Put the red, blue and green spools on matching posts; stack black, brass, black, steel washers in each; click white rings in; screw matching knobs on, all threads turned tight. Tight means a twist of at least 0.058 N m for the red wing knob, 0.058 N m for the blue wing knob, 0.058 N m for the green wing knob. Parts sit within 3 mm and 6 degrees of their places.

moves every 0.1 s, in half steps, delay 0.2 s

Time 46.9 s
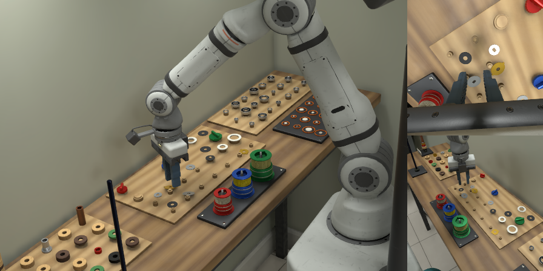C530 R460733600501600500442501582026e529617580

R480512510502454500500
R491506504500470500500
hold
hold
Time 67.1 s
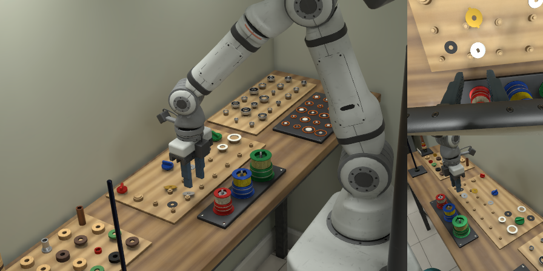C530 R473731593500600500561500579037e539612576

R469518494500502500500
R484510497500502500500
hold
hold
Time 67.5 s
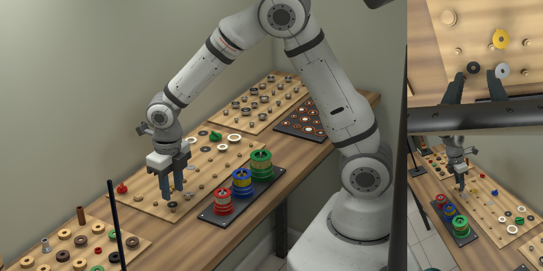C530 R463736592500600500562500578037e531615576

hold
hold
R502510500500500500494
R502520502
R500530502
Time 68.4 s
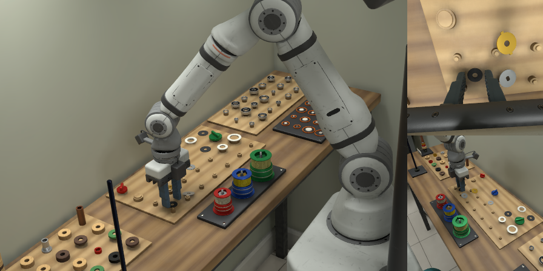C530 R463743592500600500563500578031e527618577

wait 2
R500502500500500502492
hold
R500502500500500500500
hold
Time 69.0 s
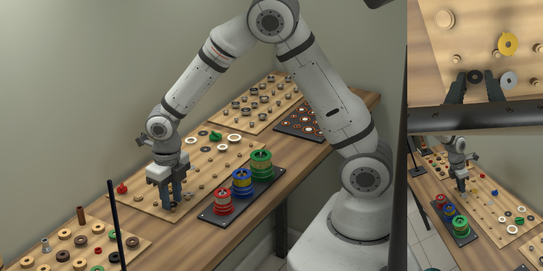C530 R463743592499600500563500578031e527618577

hold
hold
R500494500
R500482500
R504460501
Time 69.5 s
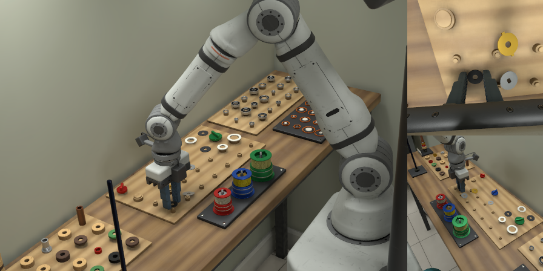C530 R463743592500600500563500578025e527618577

R512438500
R533422507
R563416512
R592424518
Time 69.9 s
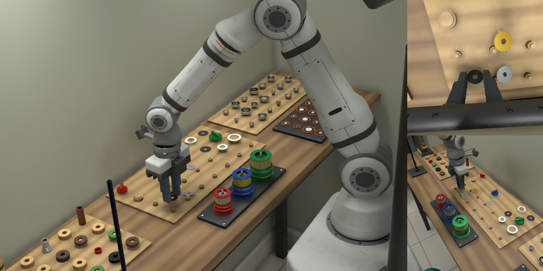C530 R465734592500600500563500578025e535613576

R612442522
R620466524
R622484524
R610496522
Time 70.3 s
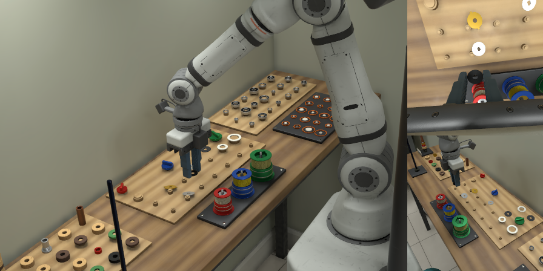C530 R480722595499600500563501578025e552607573

R590504518
R562508514
R539508510
R520506504
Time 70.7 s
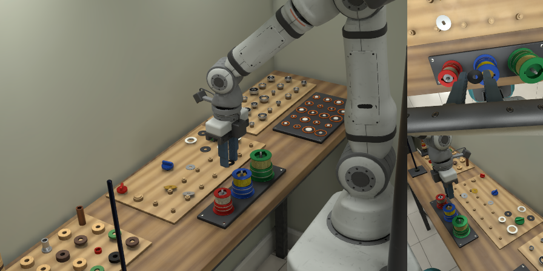C530 R502720599499600500563501578025e570605569

R508504502
hold
hold
hold
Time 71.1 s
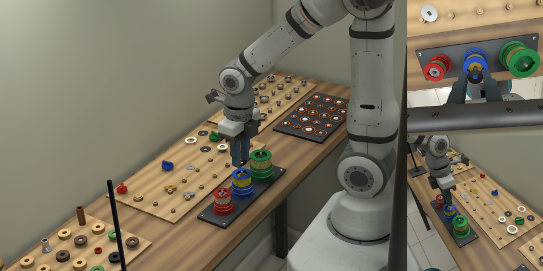C530 R507721600500600500563500578025e573605567

R500508500
R500518500
R498532500
R498536500
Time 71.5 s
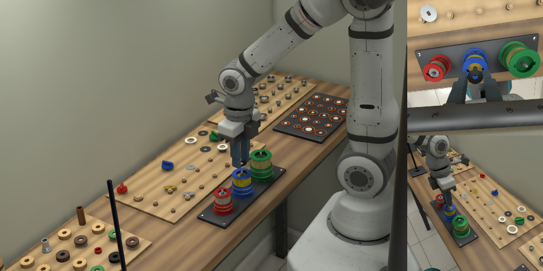C530 R507722600500600500563500578025e572605568

R500530500
R502518500
hold
hold
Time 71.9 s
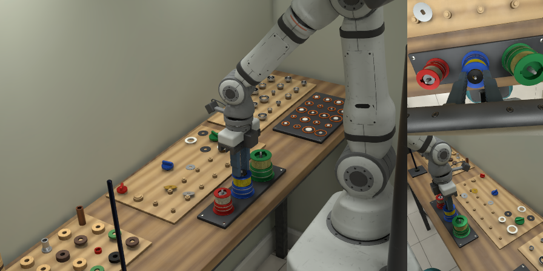C530 R507729600500600500563500578025e567605570

hold
R498500500500500500509
hold
hold
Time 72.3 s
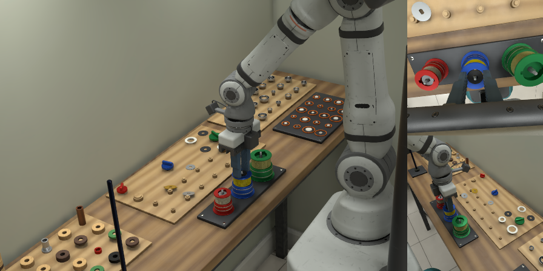C530 R507729600500600500563500578025e567605570

hold
R502494500
R502484500
R492474511500498500500
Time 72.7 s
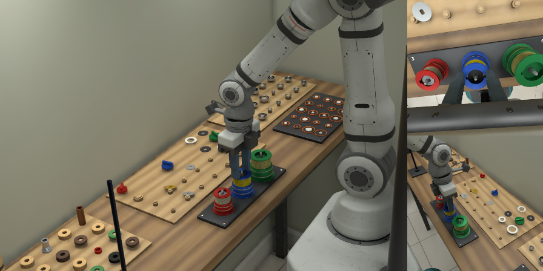C530 R507729600500600500563500578034e567605570

R475470526500494500500
R452482548500492500500
R432500566500490500500
R419518578500490500500
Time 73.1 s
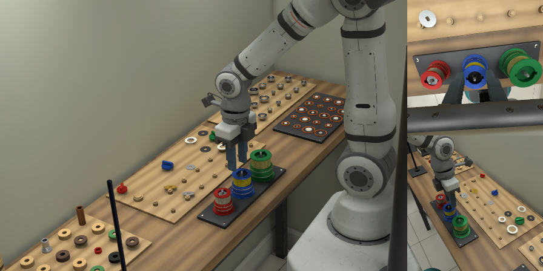C530 R502724605500600500560500580034e566605571

R417528581500488500500
R421534578502488500500
R424538575502486500500
R432538566502486500500
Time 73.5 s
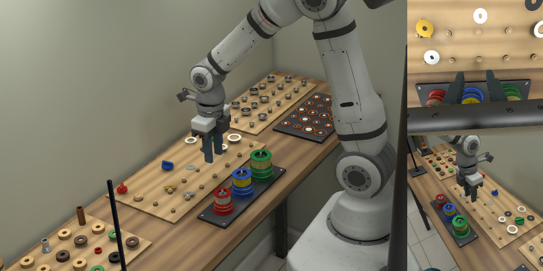C530 R486728621500600500554500584034e548610583

R444534554500488500500
R462526537500490502500
R479518522502490502500
R492510511502492500500
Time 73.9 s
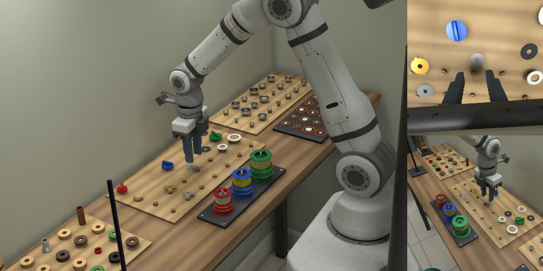C530 R475735632500600499546501589034e535617593

hold
hold
hold
hold
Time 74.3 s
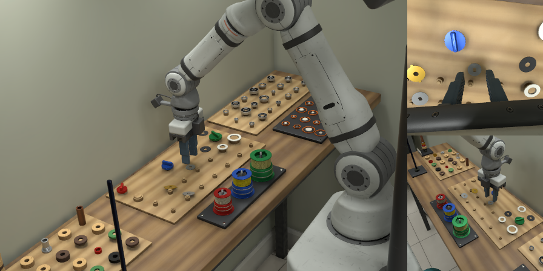C530 R474737633500600500543500590034e534618594

hold
R498510500
R498520500
R498530500
R500530500
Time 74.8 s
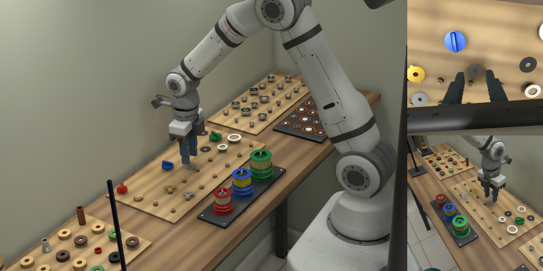C530 R474739633500600500543500590034e532619594

R502524498
R500516500
hold
R500502500
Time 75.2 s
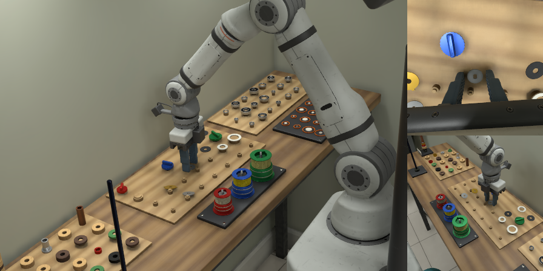C530 R474743633500600500543500590034e530620596

hold
hold
R500502500500500500489
hold
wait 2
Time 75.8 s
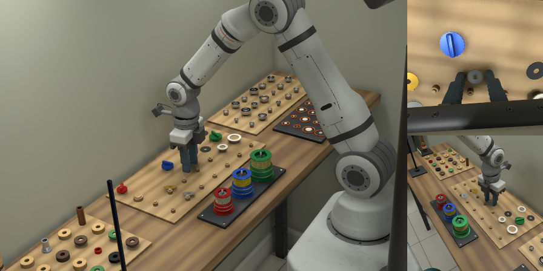C530 R474743633500600500543500590030e530620596

hold
hold
R500494500500500500497
R500482500
R505462497500490500500
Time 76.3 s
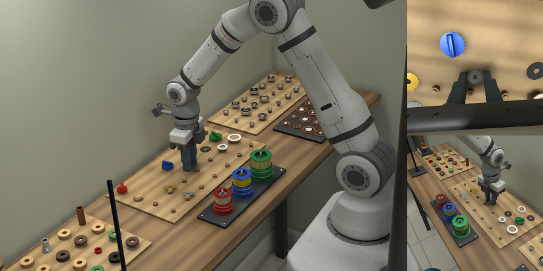C530 R474743633500600500543500590025e530620596

R515442489502470500500
R533430470502450500500
R554426445500438500500
R574434427500432500500
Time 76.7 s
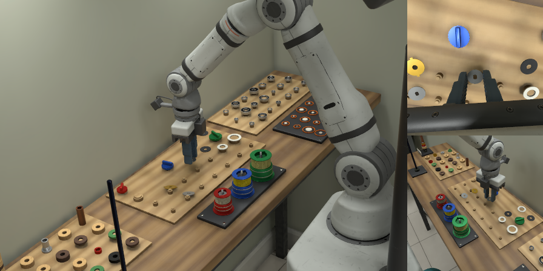C530 R475735632500600500531500595025e534617593

R583448419500426500500
R588464416500424500500
R586478415498424498500
R579488422500426498500
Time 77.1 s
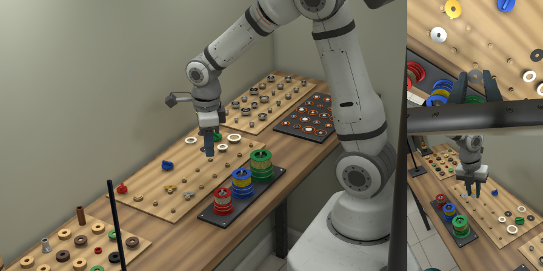C530 R492722615499600501477499597025e556607577

R566498436500428498500
R546504454500432500500
R528506473498440498500
R513504486498456498500
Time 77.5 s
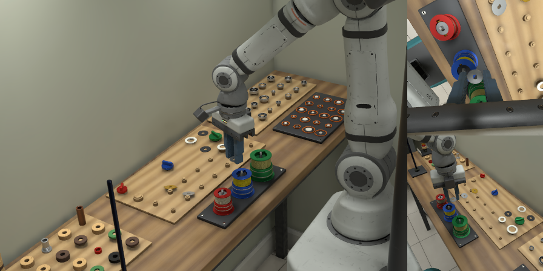C530 R505721603499600501437499578025e569605570

hold
R500500498500494500500
hold
hold
